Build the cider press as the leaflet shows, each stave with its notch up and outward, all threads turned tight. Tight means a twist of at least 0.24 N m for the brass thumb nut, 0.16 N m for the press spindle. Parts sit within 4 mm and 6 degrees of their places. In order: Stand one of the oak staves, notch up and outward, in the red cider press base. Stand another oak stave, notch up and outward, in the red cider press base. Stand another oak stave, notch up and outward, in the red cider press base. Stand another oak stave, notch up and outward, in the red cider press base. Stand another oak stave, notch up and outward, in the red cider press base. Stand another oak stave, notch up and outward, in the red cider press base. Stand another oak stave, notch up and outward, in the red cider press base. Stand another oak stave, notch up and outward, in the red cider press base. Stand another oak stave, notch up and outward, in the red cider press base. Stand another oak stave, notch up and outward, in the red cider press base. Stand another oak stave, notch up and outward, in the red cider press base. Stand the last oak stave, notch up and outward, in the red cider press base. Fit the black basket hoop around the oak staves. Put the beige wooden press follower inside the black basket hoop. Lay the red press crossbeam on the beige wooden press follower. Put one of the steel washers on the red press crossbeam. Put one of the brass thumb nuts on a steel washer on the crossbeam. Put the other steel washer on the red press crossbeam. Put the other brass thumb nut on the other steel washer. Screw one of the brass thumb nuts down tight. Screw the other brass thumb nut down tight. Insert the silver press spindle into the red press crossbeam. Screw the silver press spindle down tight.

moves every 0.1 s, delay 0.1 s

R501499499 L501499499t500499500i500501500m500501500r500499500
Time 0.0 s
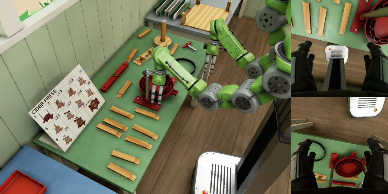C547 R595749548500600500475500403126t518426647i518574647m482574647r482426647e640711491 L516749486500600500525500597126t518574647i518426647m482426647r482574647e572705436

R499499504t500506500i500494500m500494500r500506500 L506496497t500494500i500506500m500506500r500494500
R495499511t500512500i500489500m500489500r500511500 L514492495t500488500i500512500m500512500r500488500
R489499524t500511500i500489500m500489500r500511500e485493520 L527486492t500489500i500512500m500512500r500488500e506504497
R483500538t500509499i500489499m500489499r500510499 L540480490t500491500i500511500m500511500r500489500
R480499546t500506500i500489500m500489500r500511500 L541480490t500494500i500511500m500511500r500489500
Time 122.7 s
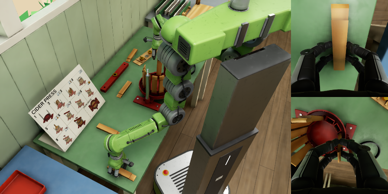C547 R517757571500600500521500598000t518493646i518506646m482509647r482489646e574691519 L463807402501600499453500412027t518521646i518478646m482478646r482522646e530735440

R501506500 L499482505500503500500
R501509500 L495474519498510500500
R502510500 L492471535497517500500
R502508499t500498500i500501500m500498499r500502499 L487474550496525499500
Rt500493501i500507501m500505500r500497500 L485480561495531499500
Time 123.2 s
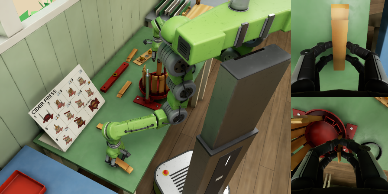C547 R516761571500600500521500598000t518493646i518506646m482509647r482489646e574692520 L460796413501600495437497422027t518521646i518478646m482478646r482522646e533734440

R501499499t500489501i500511501m500509500r500494500 L489484567493535499500
R501495499i500511501m500509500r500493500 L494486568492537500500
R499487496500502500500t500495500m500506500 L502489567490538502500
R496480491500507500500i500503500r500498500 L509491566489540504500
R486475479500518500500 L515492564486542506500
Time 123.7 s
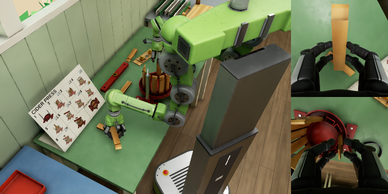C547 R516758570500600500523500597020t518482647i518518647m482518647r482482646e574692519 L456788448492598479403487479027t518521646i518478646m482478646r482522646e534734436

R477474465500528500500 L518493560484544509500
R468476454500537500500 L519493553483544513500
R463480447500543500500 L518491546483543517500
R460481444500546500500 L514486540484542521500
R460480444500547500500 L511481535484541523500
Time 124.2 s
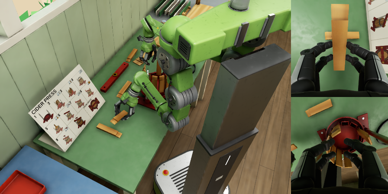C547 R500746548500600501576499565020t518482647i518518647m482519646r482482646e568690511 L464783477449581472424473559027t518521646i518478646m482478646r482522646e533733428

R461480444499547500500 L509476532484539527500
R462481445499546501500 L508474530485537529500
R463482447500544501500 L509475529487535531500
R466483450500542500500 L511477527487533533500
R474486463500532500500 L513481525488531533500
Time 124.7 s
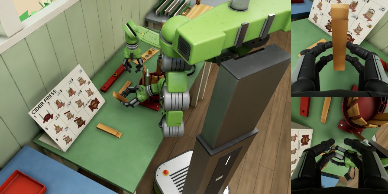C547 R479736519501600500599499487020t518482647i518518647m482519646r482482646e554687500 L467769495408538505495476597027t518521646i518478646m482478646r482522646e528732417

R484491476500520501500 L515485522489528532500
R494495489499510501500 L514490517492522525500
L511494512494515517500
L507497506497507509500
hold
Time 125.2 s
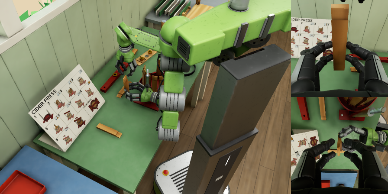C547 R472733510501600500592499461020t518482647i518518647m482519646r482482646e547683496 L473762505408499539539499592027t518521646i518478646m482478646r482522646e524731411

L501500499500501500500
hold
hold
R501504499 L501499500
R502509499501500500500
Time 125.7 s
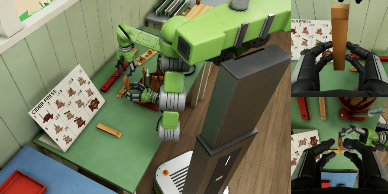C547 R472733510501600500592499461020t518482647i518518647m482519646r482482646e547683496 L473762505408499540540499592027t518521646i518478646m482478646r482522646e524730411

R502513499
R501514498501501500500t500503500i500497500m500497500r500502500
R501512498501501500500t500506500i500495500m500495500r500504500
R501507499i500495500r500504500
R502503500t500506500i500495500m500495500r500504500
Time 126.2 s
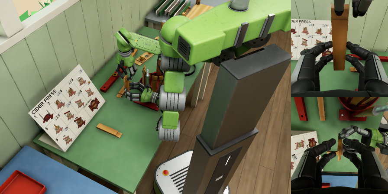C547 R472740510501600501592500460013t518486647i518515647m482516647r482484646e547687495 L473762505408499540540499592027t518521646i518478646m482478646r482522646e524730411

R502501500t500506500i500495500m500495500r500504500
Rt500506500i500495500m500495500r500504500
Rt500506500i500495500m500495500r500504500
Ri500495500m500495500r500505500
Rt500501499i500498499m500498499r500502499
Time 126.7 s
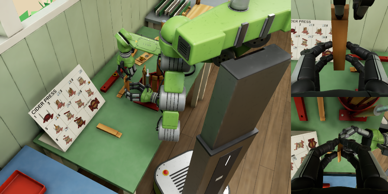C547 R472741510501600501592500460000t518494647i518509647m482510647r482488647e547687495 L473762505408499540540499592027t518521646i518478646m482478646r482522646e524730411

Rt500504497i500494497m500493497r500506497
Rt500503498i500495497m500495497r500505497 Lt500493498i500510497m500508498r500492498
Rr500505498 L501498499t500498499i500503499m500503499r500497499
R501498500 Lt500501500i500499500m500499500r500501500
L502498500t500501500i500499500m500499500
Lt500502500i500498500m500498500r500502500
Lt500502500i500498500m500498500r500502500
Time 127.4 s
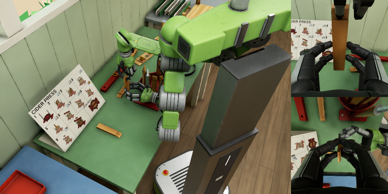C547 R472740510501600501592500460000t518495646i518507646m482509646r482489646e547687495 L473762505408499540540499592030t518523647i518476646m482476646r482523646e524730411

Lt500506500i500495500m500495500r500506500
Lr500505500
hold
hold
Ri500497498 Lt500501500i500499500m500499500
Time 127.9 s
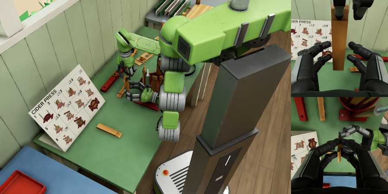C547 R472740510501600502592500460000t518495646i518507646m482509646r482489646e547687495 L473762505408499540540499592041t518529647i518471646m482472646r482528646e524730411

L502499499
L510500495
L519500491501499500500
Rt500502499i500496499 L525500485503494496500
R502499500500501500500 L525501481506487491500
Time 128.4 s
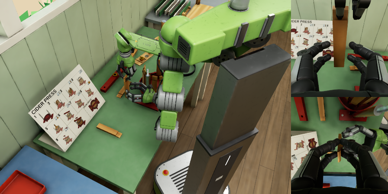C547 R472740510501600502592500460000t518495646i518508646m482509646r482489646e547687495 L477762503408499539539498592043t518530647i518471646m482471646r482529646e521730410

R502499504500507500500 L515502480512478484500
R501500510500515501500 L503501483517470478500
R500501519501526501500 L496499486519467474500
R500503526501537501500 L494497489521468472500
R499503530500543501500 L492494493523470471500
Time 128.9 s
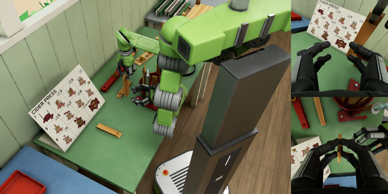C547 R472741514501600502581500441000t518495646i518508646m482509646r482489646e546688497 L482763493403525503495470595043t518530647i518471646m482471646r482529646e521732419

R499503531500546501500 L490494496523472470500
R499503532500547501500 L484499497524472469500
R499504532500547501500 L476507495524471470500
R499503532501547501500 L468518489523468474500
R500503532501547501500 L463528482520464477500
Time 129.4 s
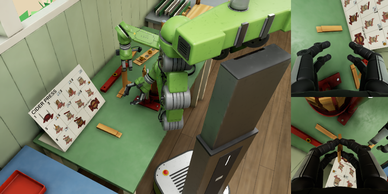C547 R470743532501600501510501400000t518495646i518508646m482509646r482489646e543685506 L474765489439577480429458557043t518530647i518471646m482471646r482529646e529733428

R500503532500547501500 L465534475517461482500
R501503531500547501500 L469535471515458486500
R507503527501547501500 L475534468513455489500
R514503523501546501500 L481530467512454492500
R523503518500546501500 L486525469512454494500
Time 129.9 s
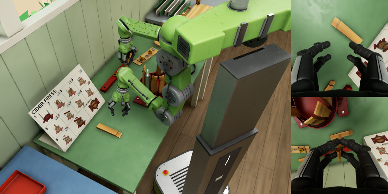C547 R470746549501600501430501429000t518495646i518508646m482509646r482489646e541676516 L458783477484597481404480479043t518530647i518471646m482471646r482529646e526734439

R529502515500547501500 L487521474511455496500
R532504513500546500500 L480517485510460498500
R531504513500546500500 L472515494509467500500
R530504514500546500500 L472511500506479501500
R530504513500546500500 L478506503503490501500
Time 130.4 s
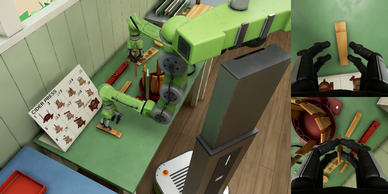C547 R484748557500600500400500508000t518495646i518508646m482509646r482489646e551692519 L447795467501600497446498416043t518530647i518471646m482471646r482529646e518735441

R531504513499546500500 L489502503502497501500
R531503513499545500500
R528502512500541500500 L502498499500500501500
R525502510500536500500
R519502507500527500500
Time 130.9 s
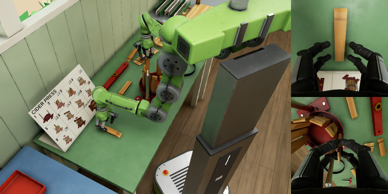C547 R499750565499600500439500579000t518495646i518508646m482509646r482489646e561703521 L441797468501600500454501411043t518530647i518471646m482471646r482529646e514734442

R512502505500519500500
R508501504500513499500
R506500502500507499500
R504499500500503500500
hold
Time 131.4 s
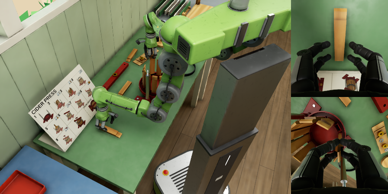C547 R505751568500600500469500595000t518495646i518508646m482509646r482489646e565706521 L441797468500600500454500411043t518530647i518471646m482471646r482529646e514734442

hold
hold
hold
hold
hold
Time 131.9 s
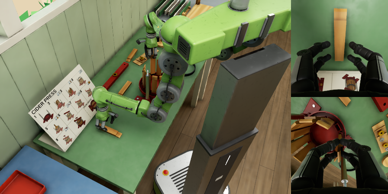C547 R506751568500600500470500595000t518495646i518508646m482509646r482489646e565706521 L441797468500600500454500411043t518530647i518471646m482471646r482529646e514734442

hold
hold
hold
hold
hold
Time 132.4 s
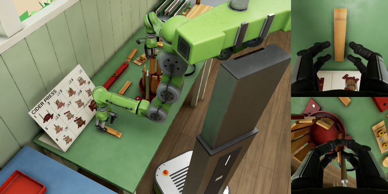C547 R506751568500600500469500595000t518495646i518508646m482509646r482489646e565706521 L441797468500600500454500411043t518530647i518471646m482471646r482529646e514734442

hold
hold
hold
hold
hold
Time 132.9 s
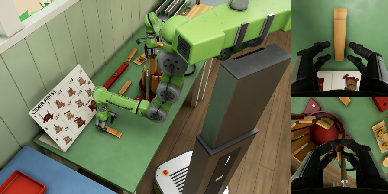C547 R505751568500600500469500595000t518495646i518508646m482509646r482489646e565706521 L441797468500600500454500411043t518530647i518471646m482471646r482529646e514734442

R502500500 L501505500
R502501500 L501511500
R502503500 L502516500
R501505500 L502519499t500497500i500502500m500502500r500498500
R501507500 L501516499t500495500i500505500m500504500r500496500
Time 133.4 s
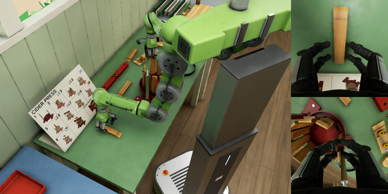C547 R506752568500600500469500595000t518495646i518508646m482509646r482489646e565706521 L441801468500600500454500411043t518530647i518471646m482471646r482529646e514734442

R501508499 L501510499t500495500
R502507499 L501505500t500495500i500505500m500504500r500496500
R502505499 Lt500495500i500505500m500504500r500496500
R502502500 L501500500m500504500
Lt500499500i500501500m500501501r500500501
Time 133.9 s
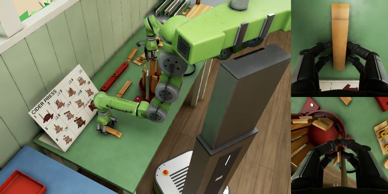C547 R506756568500600500469500595000t518495646i518508646m482509646r482489646e566707521 L441807468501600500454500411030t518523647i518476646m482476646r482524646e513734442

Lt500496499i500505498m500504499r500496499
Lt500493497i500511496m500509497r500491497
Lt500490497i500514496m500513496r500488496
Lt500491497i500513496m500511496
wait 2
R502502499 L501490500500501501500m500510497
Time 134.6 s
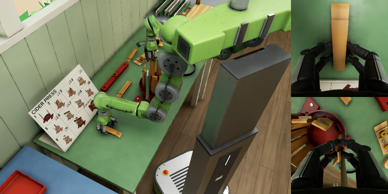C547 R506757568500600500469500595000t518495646i518508646m482509646r482489646e566707521 L441807468500600500454500411027t518521646i518478646m482478646r482522646e513734442

R502505499 L502481502499503503500
R502509499 L504472509499511507500
R501510499 L507467517498521512500
R502508500t500498499i500500499m500499499r500502499 L509468524496531517500
R502503500t500491500i500506500m500505500r500497500 L511473530494537521500
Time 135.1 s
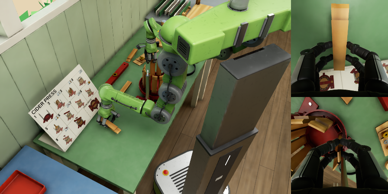C547 R506761568500600500469500595000t518495646i518508646m482509646r482489646e566708521 L442795473486599499436491424027t518521646i518478646m482478646r482522646e519735441

Rt500488500i500510500m500508500r500493500 L512476532490539523500
R501496499t500490501i500510501m500508500r500493500 L511476532487539524500
R500489497 L511476533484537524500
R499482494499498501500 L511477532481535524500
R495475483496492501500t500499500 L514477527478534524500
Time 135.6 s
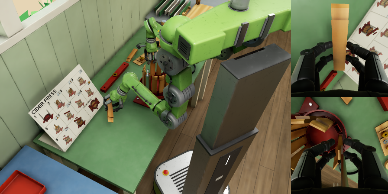C547 R505759567499600500469500595019t518482647i518518646m482518646r482482646e566708521 L446781490446584500417446488027t518521646i518478646m482478646r482522646e531735433

R490471471493486501500 L519477519475531524500
R484471457490480502500 L525477509472528524500
R481473447487475503500 L530478500470525524500
R479473442486473505500e488480490 L533479494468522524500e497498486
R479474442486473506500e489473489 L533479492466520525500e493499490
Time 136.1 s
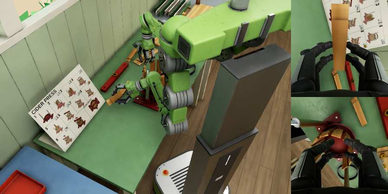C547 R497744547498598483439512578021t518482647i518518647m482519646r482481646e562704518 L458768497415553502459431560027t518521646i518478646m482478646r482522646e531733422

R479474442486473508500e490471488 L533479492465516525500e491499490
R479474442485473509500e489472488 L533479492464513524500e490500497
R479475443486474510500e488478488 L532480492463509523500e490500499
R479475443486475512500e487485488 L530481492465505522500e492501503
R480475444486477513500 L523486494474502518500
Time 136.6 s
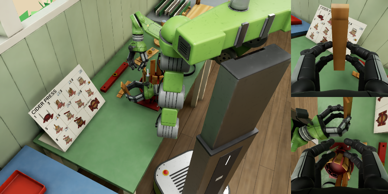C547 R485731515498591458408514536021t518482647i518518647m482519646r482481646e556691511 L475756493401513505502478598027t518521646i518478646m482478646r482522646e523732416

R482477448487479513500 L515492496483500512500
R487482461490484510500 L507496497491499505500
R492488475493490507500
R497494488497495504500
R500498496 L502500500
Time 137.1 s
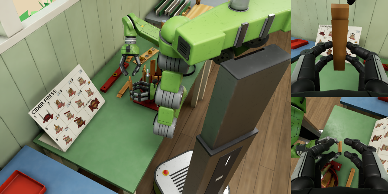C547 R477721494498582442400501506021t518482647i518518647m482519646r482481646e550687506 L480752492400500505505501600027t518521646i518478646m482478646r482522646e520733418

hold
hold
hold
R501503497
R501508494
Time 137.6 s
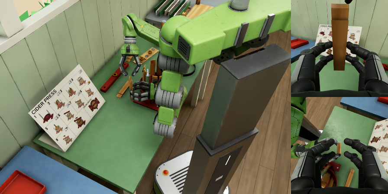C547 R477721494497582442400500505021t518482647i518518647m482519646r482481646e550687505 L480752492400500505505500600027t518521646i518478646m482478646r482522646e520733418

R501512491
R501512490t500503500i500497500m500498500r500502500
R501509493t500505500i500495500m500496500r500504500
R502505496500499500500t500505500i500495500m500496500
R502502498t500505500i500495500m500495500r500504500
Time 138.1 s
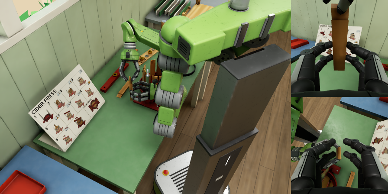C547 R477727490498582442400501505014t518485647i518515647m482517646r482484646e551691503 L480752492400500505505500600027t518521646i518478646m482478646r482522646e520733418

Rt500505500i500495500m500495500r500504500
Rt500505500i500495500m500495500r500504500
Rt500505500i500495500m500495500r500504500
Rt500505500i500495500m500495500r500504500 Lt500491497r500490498
Rt500504500i500495500m500499500r500505500 Lt500493498i500509498m500508498r500493499
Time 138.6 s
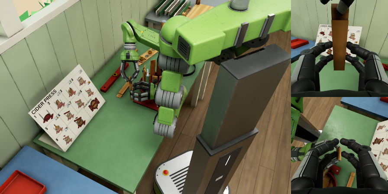C547 R477727490498582442400501504000t518493647i518509647m482511647r482488647e550691503 L480752492400500505505500600027t518521646i518478646m482478646r482522646e520733418

R502498499t500502499i500496498m500496498r500504498 Lt500498499i500503499m500503499r500498499
Rt500505497i500492496m500491496r500508496 L501498499t500501500i500499500m500499500r500500499
R501498499t500502498i500496497m500494497r500504497 Lt500501500i500499500m500499500r500501500
Rr500504498 Lt500502500i500498500m500498500r500502500
Rm500495498 Lt500502500i500498500m500498500r500503500
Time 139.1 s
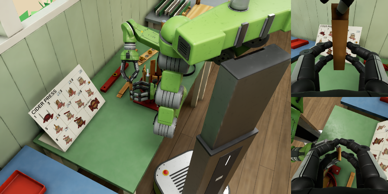C547 R477727490498582442400501504000t518494646i518507646m482510646r482489646e550691503 L480752492400500505505500600030t518523646i518476646m482477646r482523646e520733418

R502499500 Lt500506500i500495500m500495500r500505500
hold
hold
Li500498500m500498500
L503499500
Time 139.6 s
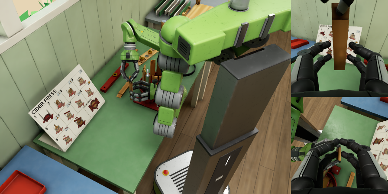C547 R477727490498582442400501504000t518494646i518507646m482510646r482489646e550691503 L480752492400500505505500600041t518529647i518472646m482472646r482528646e520733418

L508499500r500501500
L514499499
L523499498500500501500
R502499501 L530499498
R503498507502494501500 L527499499
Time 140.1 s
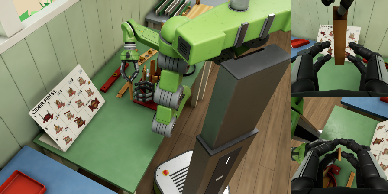C547 R477727490498582442400501504000t518494646i518507646m482510646r482489646e550691503 L487752492400499505505500600042t518529646i518471646m482471646r482529646e519733420

R505497516506487503500 L519500499
R508501528510476504500 L510500499
R510508537512467505500 L504499499
R510516543513460505500
R511523547512456505500e484473508
